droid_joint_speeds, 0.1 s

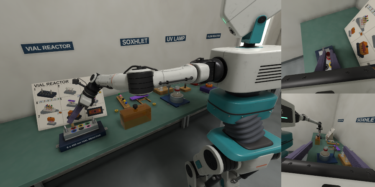R joints 34 38 -16 95 127 -80 117, 449 -102 1085, -8 99 -7, 100 8 2, 128. L joints 80 111 -92 81 -126 65 78, 183 879 946, -7 66 -74, 99 10 0, 16. Torso joints 352. Base. Camera -448 614 1331, 90 -17 -41, -20 -98 -5

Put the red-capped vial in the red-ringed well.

[0.00, 0.00, 0.00, 0.00, 0.00, 0.00, 0.00, 0.00, -0.01, -0.04, -0.05, -0.01, -0.01, -0.03, 0.07, 0.91, 0.000, 0.000, 0.000, 0.00]
